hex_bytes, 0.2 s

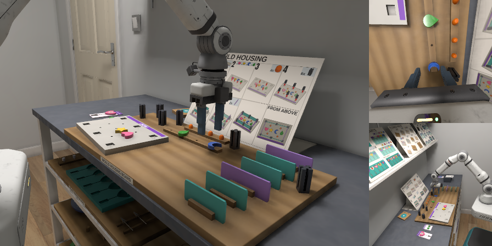R 73 223 705, 0 100 0, 76 0 65, 52. Camera 305, 1 29 96, 100 -2 0

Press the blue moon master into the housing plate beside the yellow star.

79585689E8007FF7F2870
